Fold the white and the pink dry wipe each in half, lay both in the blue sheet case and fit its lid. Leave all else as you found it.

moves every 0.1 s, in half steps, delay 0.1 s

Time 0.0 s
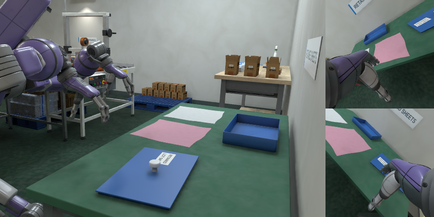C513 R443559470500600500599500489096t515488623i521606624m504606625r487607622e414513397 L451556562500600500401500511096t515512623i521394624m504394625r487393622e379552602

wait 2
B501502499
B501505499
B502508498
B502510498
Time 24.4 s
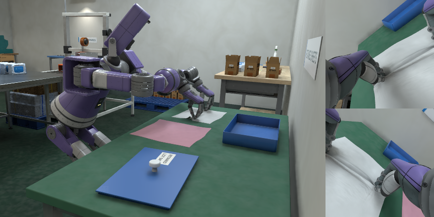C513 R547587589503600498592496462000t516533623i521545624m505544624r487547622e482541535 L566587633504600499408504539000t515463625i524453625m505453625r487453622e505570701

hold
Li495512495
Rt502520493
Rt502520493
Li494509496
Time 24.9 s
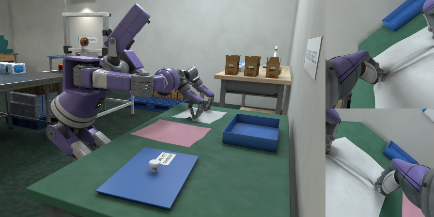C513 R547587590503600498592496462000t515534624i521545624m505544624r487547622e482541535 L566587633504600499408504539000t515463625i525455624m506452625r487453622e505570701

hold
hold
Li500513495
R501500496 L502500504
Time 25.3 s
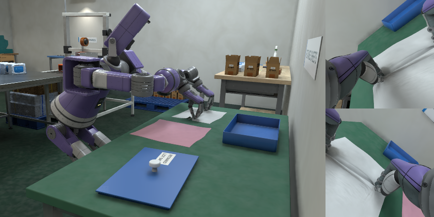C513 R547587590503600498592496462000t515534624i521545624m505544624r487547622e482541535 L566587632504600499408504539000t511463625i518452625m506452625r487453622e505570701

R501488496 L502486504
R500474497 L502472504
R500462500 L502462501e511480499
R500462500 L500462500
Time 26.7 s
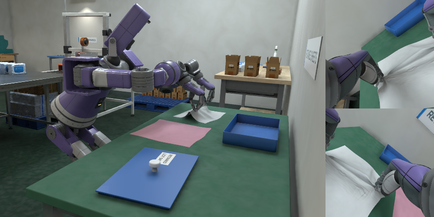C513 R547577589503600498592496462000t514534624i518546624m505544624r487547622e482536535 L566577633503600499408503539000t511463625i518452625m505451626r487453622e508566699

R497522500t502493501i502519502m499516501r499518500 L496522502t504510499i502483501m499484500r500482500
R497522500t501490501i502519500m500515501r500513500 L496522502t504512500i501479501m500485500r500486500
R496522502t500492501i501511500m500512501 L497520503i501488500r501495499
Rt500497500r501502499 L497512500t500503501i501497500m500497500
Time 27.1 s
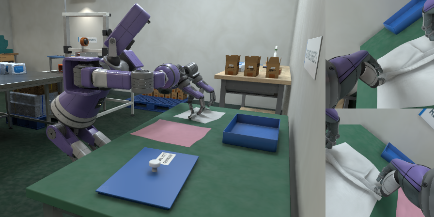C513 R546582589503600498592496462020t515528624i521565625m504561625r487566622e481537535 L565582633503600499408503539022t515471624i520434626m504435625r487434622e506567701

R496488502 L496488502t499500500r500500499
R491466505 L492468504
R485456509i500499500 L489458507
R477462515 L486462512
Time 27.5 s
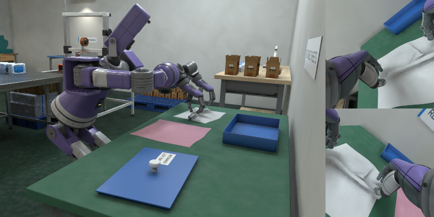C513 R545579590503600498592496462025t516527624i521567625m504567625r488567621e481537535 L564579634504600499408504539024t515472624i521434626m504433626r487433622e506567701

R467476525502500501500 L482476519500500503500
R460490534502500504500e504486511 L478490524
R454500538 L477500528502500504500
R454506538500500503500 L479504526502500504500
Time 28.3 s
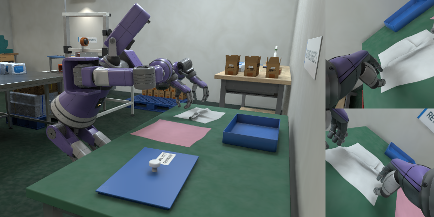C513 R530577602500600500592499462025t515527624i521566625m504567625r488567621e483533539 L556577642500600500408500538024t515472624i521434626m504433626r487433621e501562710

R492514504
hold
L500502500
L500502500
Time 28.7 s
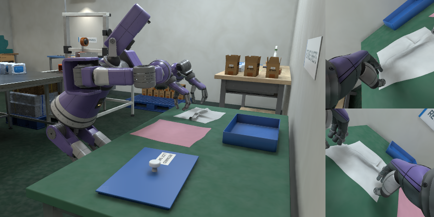C513 R528580602500600500592500462025t515527624i521566625m504567625r488567621e483532539 L555579643500600500408500539024t515472624i521434626m504433626r487433621e498562712

R500506500 L499506502
R497520500 L494518501
R497530500 L492530504
R499532502 L492532504
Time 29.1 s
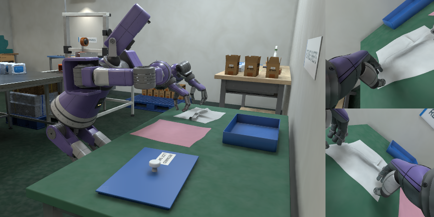C513 R528582603500600500592500462025t515527624i521566625m504567625r488567621e483533539 L554582643500600500408500539024t515472624i521434626m504433626r487433621e498563713

R499526502 L495528503
R499524502 L497524500
R496520502 L496518502
R489512507 L487510507
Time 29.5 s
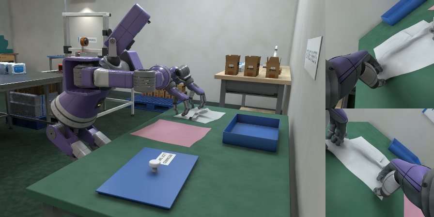C513 R528588603500600500592500462025t515527624i521566625m504567625r488567621e483537539 L553588644500600500408500539024t515472624i521434626m504433626r487433621e495563715

R481506511 L477506512
R476506514t499499501 L472508516
R475506516t500502500i500494499r500497500 L471508517i499506499
R473506517t500509498i499489498m500498500r500495500e504498511 L469508519i499507498
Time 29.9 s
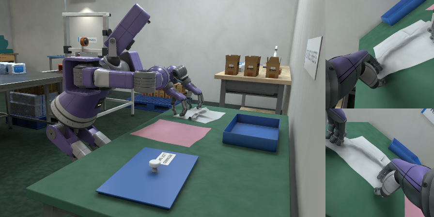C513 R524588604501600500592499461028t515527624i521572626m504567625r488567621e484538540 L549588646501600499408502538027t515472624i522427627m504433626r487433621e491560719

R473506517t500499500i500493499m500500501r500501500 L471508520i499510498e473448530
R473506517t500498500 L469508519i500510498e475438528
R475506516i500496499m500501500 L469506516i500509498e474450526
R475506516i500495499e506494512 L470506515i500501500m500503499e474496513
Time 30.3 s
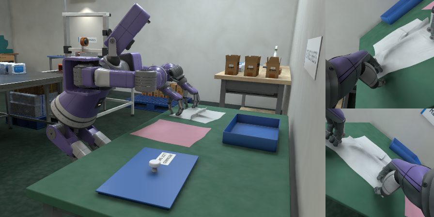C513 R520588607501600500592498461025t515529624i521567626m504569626r488567621e484537542 L544588649501600500408501539024t515472624i521436625m504430626r487433621e486550725

R473506517i500499500m500495499e504486514 L469506516i500497501m500505499e472540506
R473506517i500501500m500494499e504482514 L469506519i500496501m501506499
R473506517m500493499e504484514 L471506517
R475506516i500502500m500492498e503482515 L471506517i500499500m501505499
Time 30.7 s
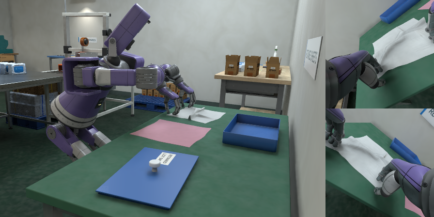C513 R515588610501600499592498462025t515528624i521565625m504571626r488567621e485534545 L538588652501600499408501538025t515472624i521432626m504433625r487433621e480555727

R475506516m500491498e503486515 L471506517m500501500
R475506516 L471506517i500505499m499499500
R479500514t500497501m500500501 L477502515i500507499m499498500
R487490510i500498500 L487490510i500508499m500498500
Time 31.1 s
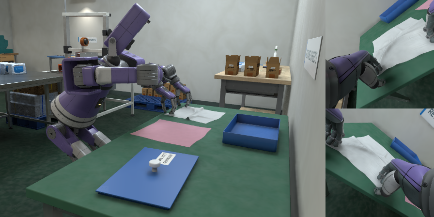C513 R511588613501600500592499461024t515529624i521571626m504562624r488567621e486531547 L533588655501600499408501538025t515472624i521429626m504435625r487433621e474564727

R495476503i500496500m500504501e497470503 L495476503i500507499
R500464500e496458499 L498464499i500501499
R501460498t500501500e493452502 L500462500i500498500
R500466500e493460502 L500468500
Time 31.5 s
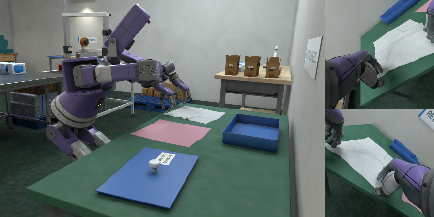C513 R509583614500600500592500462025t515527624i521567626m504566625r488567621e486527548 L531583656500600500408500538022t515472624i521436625m504434625r487433621e475563727

R500474500e494468501 L500476500
Re496484502 L500488500
hold
R500500500
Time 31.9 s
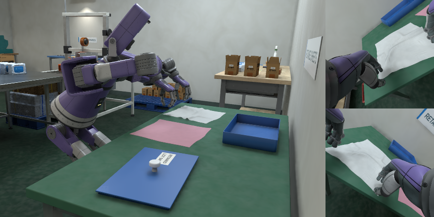C513 R509578614500600500592500462024t515528624i521566626m504567625r488567621e484520549 L531578656500600500408500538024t515472624i521434625m504434625r487433621e477559727

hold
R504500498t500496500i500504500m500504500r500504500 L504500498500502500500t500505500i500494500m500495500r500495500
R516500490498504499500t500490500i500510500m500510500r500509500 L519500489500504500500t500511500i500489500m500489500r500489500
R529498480498508499500t500487500i500513500m500512500r500512500 L534498476500508497500t500513500i500488500m500488500r500488500
R540496473500512497500 L549498465498512496500
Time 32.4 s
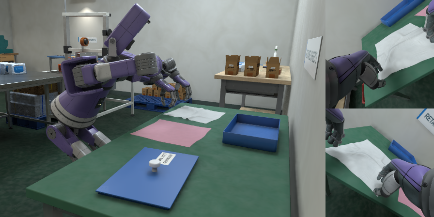C513 R511578613500600499592499461031t515524624i521570626m504570625r488571621e484520548 L533578655500600500408500540033t515477624i521429625m504429625r487429622e478557727

R546496468500514497500 L557498461498514496500i500496500
R549498465498514496500 L561496462498512496500e535340485
R549498465498514496500 L563496461498512496500e539348465
R549498465498512496500 L561500456497514497500e543382450
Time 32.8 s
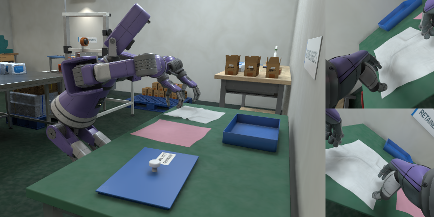C513 R520578607502600498588497452050t515514624i521580626m504579625r488580621e484521545 L544578648502600500412502547050t515486624i521421625m504421625r487421621e485532726

R549502468498510496500 L558504460497512497500e543422447
R548508469500508497500 L553508463497508497500e541448449
R540514473498506499500 L545512467497504497500
R534516476 L537516473
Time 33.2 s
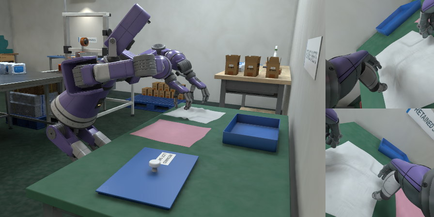C513 R530578600504600497584495446050t515514624i521580626m504579625r488580621e483522543 L556578640503600498416504554050t515486624i521421625m504421625r487420621e494512716

R524514483 L525514482498502499500
R512508492 L512506492
L504502498
hold
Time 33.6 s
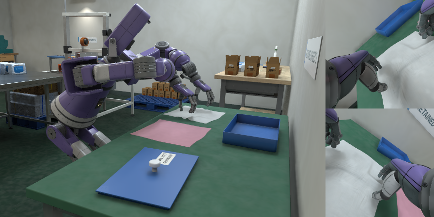C513 R535581596504600496583495445050t515514624i521580626m504579625r488580621e483524542 L561581636504600498417505555050t515486624i521421625m504421625r487420621e499509710

hold
R500512500e500500500 L500512500
R501524498e500504497 L498524499
R501526498 L498528499
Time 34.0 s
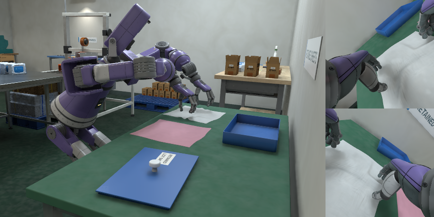C513 R535582596504600496583495445050t515514624i521580626m504579625r488580621e483524542 L561581636504600497417505555050t515486624i521421625m504421625r487420621e500510710

R500522500 L501522498
R498520499 L500518500
R500518500 L500516500
R500510500 L500512500
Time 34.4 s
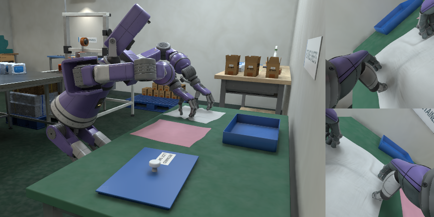C513 R535587596504600496583495445050t515514624i521580626m504579625r488580621e484526542 L561586636504600497417505555050t515486624i521421625m504421625r487420621e501511709

R500504500
Lt501499500
hold
Rt500504500i500497500m500497500r500498500 Lt501496500i500502500m500502500r500503500
R504504498t500506500i500495500m500495500r500495500 L504504498t501494500i500505500m500504500r500505500
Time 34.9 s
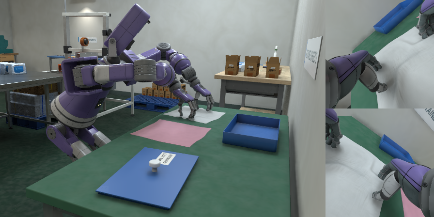C513 R535587596504600497583495445050t515514624i521580626m504579625r488580621e484527542 L561587636504600497417505555050t514486624i521421625m504421625r487421621e501512708

R507504495i500495500 L508504496t501495500m500504500
R509504492i500494500m500495500r500495500 L509504495i500504500m500504500r500505500
R512504492t501501500i500494500m500495500r500496500 L511504496i500504500m500504500r500505500
R511504493i500494500m500495500r500496500 L511504496i500504500m500504500r500505500
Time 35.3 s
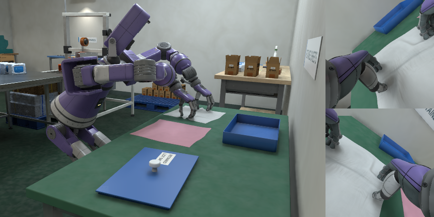C513 R536587595504600497583495445043t514515625i521573626m504573625r488574621e484527542 L562587635504600498417504555046t514487624i521426625m504426625r487426622e502511707

R511504493i500494500m500495500r500496500 L512504494t501499500i500504500m500504500r500505500
R511504493t501502500i500494500m500495500r500496500 L511504493i500504500m500504500r500505500
R512504492i500493500m500495500r500496500 L511504493i500504500m500504500r500505500
R512504492t501503500i500493500m500495500r500496500 L512504494t501497500i500504500m500504500r500505500
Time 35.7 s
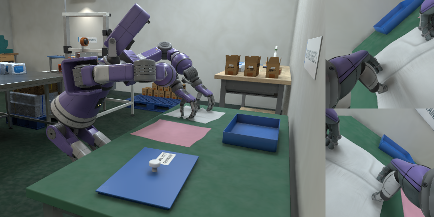C513 R538587594504600497583495445041t514510625i521566626m504567625r488569621e484527542 L564588634504600498417504555045t514490624i521431625m504431625r487433622e503510706

R511504493i500493500m500495500r500496500 L512504494t501496500i500504500m500504500r500505500
R511504493i500493500m500495500r500496500 L512504494i500504500m500504500r500505500
R511504493i500493500m500495500r500496500 L512504494t500496500i500504500m500504500r500505500
R512504492i500493499m500495500r500496500 L512504494i500504500m500504500r500505500
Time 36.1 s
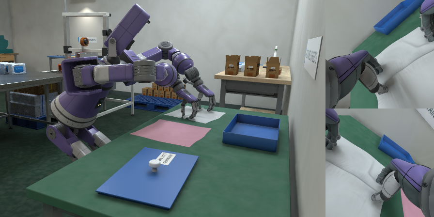C513 R540587593504600497583495445036t514509625i521557626m504561625r488564621e483527541 L566588633504600498417504555042t514493624i521436625m504436625r487439622e505510704

R511504493i500493499m500495500r500496500 L509504495i500504500m500504500r500505500
Ri500493499m500495500r500496500 Li500504500m500504500r500505500
Rm500495500r500496500 L504502498t501494500i500504500m500504500r500505500
R503504497i500496499m500495500r500496500 Li500504500m500504500r500505500
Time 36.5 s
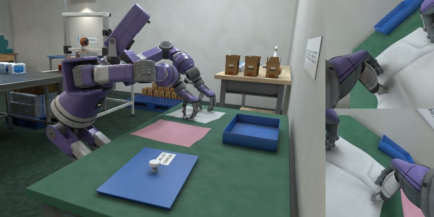C513 R541587592504600497583495445029t514508625i521549625m504555625r488559621e483528541 L567588632504600498417504555038t514494624i521441625m504440625r487445622e506509702

Rm500495500r500496500 Li500505500m500504500r500505500
Rm500494500r500496500 Li500505500m500504500r500506500
Rt500514499i499498499m500498499r500493500 L503504500i500505500m500505500
Rt501523497i499493497m501496497r500492500 Li500505500m500505500
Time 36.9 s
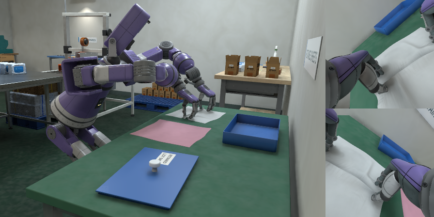C513 R541587592504600497583495445024t515509625i521546624m504549626r488554621e483528541 L567588632504600498417505555031t514491624i521446625m504445625r487451622e506509702

Rt502530495i498490495m501494496 Li500505499m500505500
Rt502526495i499491496 Li500505499m500505500
Rm500495499 Lt501490500i500501499m499500500
Rt502516496 Lt501484499i499503499m500501499
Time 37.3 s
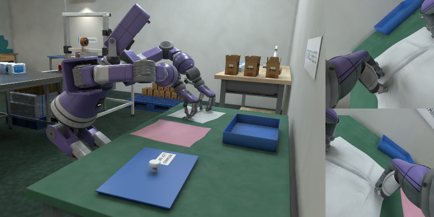C513 R541588592504600497583495445000t515529623i518541622m505544623r488547621e483528541 L567588632504600498417504555025t514491624i521452625m504451625r487453622e506509702

Rt502517495m500496499 Lt502475498i499508497m500503498
Rt502517495 Lt502469495i499511495m501507497
Lt502475495m501507498
Rt502518495 Lt501482495m500506498
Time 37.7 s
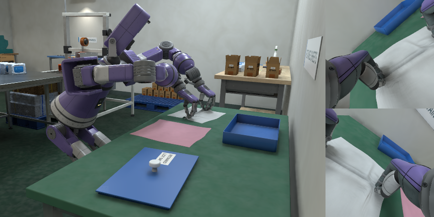C513 R541587592504600497583495445000t515529623i518542622m504543623r488547621e483528541 L567588632504600498417505555001t515473623i519458622m505455623r487453622e506509702

Lt501481495
hold
hold
R503504500 Lt501481494
hold
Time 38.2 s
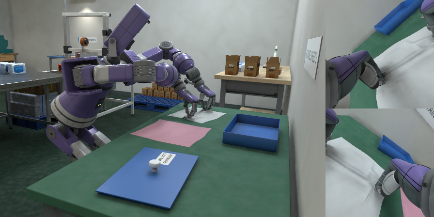C513 R541587592504600497583495445000t515532623i518541622m504543623r488547621e483527541 L567588632504600497417505555000t516471623i518457623m503457623r487453622e506509702

R501494498 L503492500
R501480498 L501478498
R500468500e496476499 L500466500m501502499
R499460502 L500460500
R499462502 L499464502
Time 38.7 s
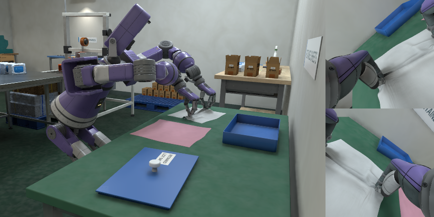C513 R541584592504600496583495445000t514533623i518542622m504541623r488547621e483525541 L567584632504600497417505555000t515470623i518456623m504458623r487453622e505508703

R502466501 L500466500
R501478498 L500476500
Ri501496498m500503500r500504500
hold
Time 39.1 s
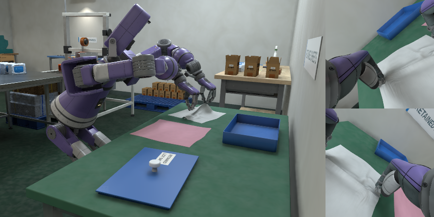C513 R541577592504600496583494445000t514533623i518542622m504541623r488547621e482522541 L567577632504600497417505555000t515470623i518456623m504458623r487453622e503506704

Ri501496498
Rt502505499i501501500m500503501
Rt502501499i502503500m500506501r500504501
Rt501492501i502515503m499517503r499513501
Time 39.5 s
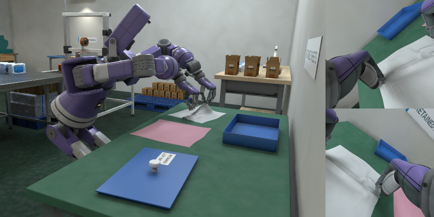C513 R541577592504600496583495445000t514535622i519545623m504545623r488551621e482522541 L567577632504600497417505555000t515470623i518456623m504458623r487453622e503506704

Rt500485502i502527503m500521502r500517501
Rt500484502i501527502m500522501r500519500
Rm501515500
Rt500496500i500507499r500507499
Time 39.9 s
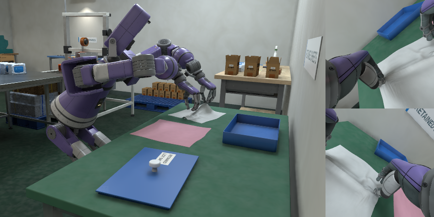C513 R541577592504600496583495445029t515523624i521568626m504566625r487568622e482522541 L567577632504600497417505555000t515470623i518456623m504458623r487453622e503506704

Rm500503500
Ri499499500
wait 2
R500498500
hold
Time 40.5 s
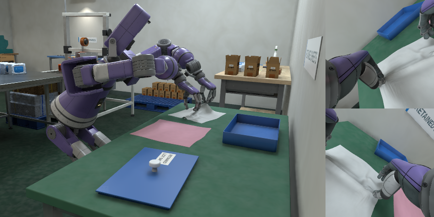C513 R541577592504600496583495445040t515519624i521574626m504574625r487575621e482522541 L567577632504600497417505555000t515470623i518456623m504458623r487453622e503506704

hold
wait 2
R500498500
hold
hold
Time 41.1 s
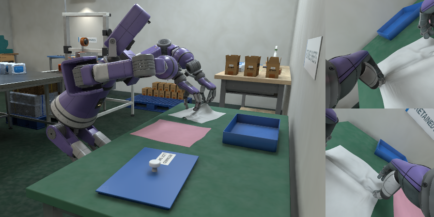C513 R541577592504600496583495445040t515519624i521574626m504574625r487575621e482521541 L567577632504600497417505555000t515470623i518456623m504458623r487453622e503506704

hold
R493514505
R487528510
R482536513
R483534512
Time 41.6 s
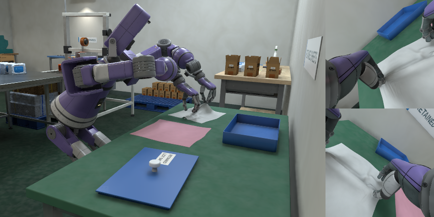C513 R539580593504600496583495445040t515519624i521574626m504574625r487575621e483523541 L567577632504600497417505555000t515470623i518456623m504458623r487453622e503506704

R485530509
R493524505e502508501
R499522502e502504504
R500520500
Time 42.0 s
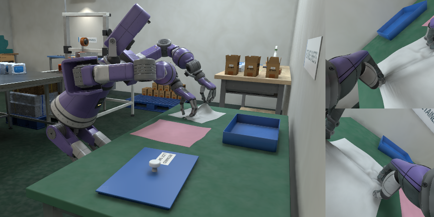C513 R537586595504600496583494445040t515519624i521574626m504574625r487575621e483526542 L567577632504600497417505555000t515470623i518456623m504458623r487453622e503506704

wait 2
R500504500
Rt501500501
Rt501502501i500495500m500497500r500497500
R501504498t501504501i500493500m500495500r500495500
R503504497t501505500i500493500m500495500
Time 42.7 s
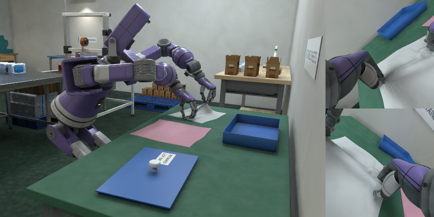C513 R537587595504600497583495445039t514520624i521573626m504574625r487574621e484527542 L567577632504600497417505555000t515470623i518456623m504458623r487453622e503506704

R504504495t501506500i500493500m500495500r500495500
Rt501507500i500493500m500495500r500495500
R507504495t501503499i500493499m500495500r500495500
R507506495i500493499m500495500r500495500
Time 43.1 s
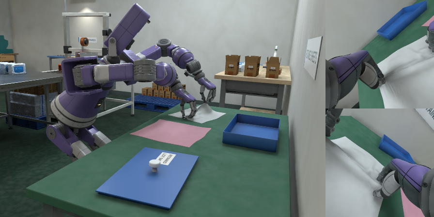C513 R537587595504600497583495445031t514520625i521564626m504567625r487568621e484527542 L567577632504600497417505555000t515470623i518456623m504458623r487453622e503506704

R507506495i500493500m500495500r500495500
R504504495m500495500r500495500
R505504494t501503500i500495500m500495500r500495500
Ri500493499m500495500r500495500
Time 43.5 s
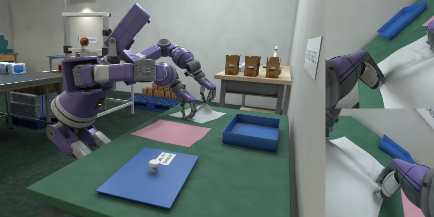C513 R538588594504600497583495445026t514518625i521556626m504561625r487561622e484527542 L567577632504600497417505555000t515470623i518456623m504458623r487453622e503506704

R504504495m500495500r500495500
Ri500494499m500495500r500495500
Rm500494500r500495500
Rm500494499r500495500
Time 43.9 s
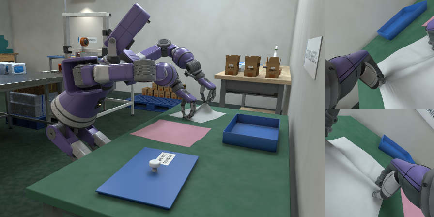C513 R538587594504600497583495445021t515517625i521549625m504555626r487555622e483527542 L567577632504600497417505555000t515470623i518456623m504458623r487453622e503506704

Rm500494500r500495500
Rt501511499i500499500m500499500r500495500
Rt501520497i500494498m500498499
Rt502529494i499489495m500496497
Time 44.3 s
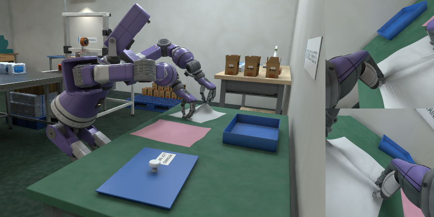C513 R538587594504600497583495445016t515517625i521547625m504548626r487549622e483527542 L567577632504600497417505555000t515470623i518456623m504458623r487453622e503506704

Rt502527493i499488495m501494497
Rt502521493m501493497
Rt502520494
hold
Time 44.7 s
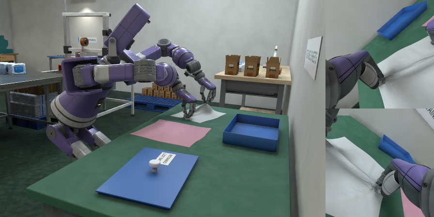C513 R538588594504600497583495445001t514530623i518545623m505547624r487547622e483527542 L567577632504600497417505555000t515470623i518456623m504458623r487453622e503506704

hold
Rt503521493m500494497
R501496498
R501482498
R500468500
R500460500
